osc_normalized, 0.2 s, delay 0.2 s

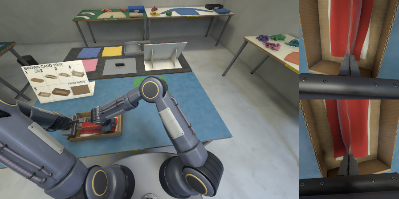R 394 206 61, 26 1 -97, 97 0 26, 2. L 395 413 62, 25 0 -97, -97 0 -25, 2. Base. Camera 48 -7 735, 62 -8 -78, -13 -99 0

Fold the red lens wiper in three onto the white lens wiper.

[-0.029, -0.002, -0.052, 0.000, 0.000, 0.000, 1.00, -0.034, -0.002, -0.048, 0.000, 0.000, 0.000, 0.98, 0.000, 0.000, 0.000]
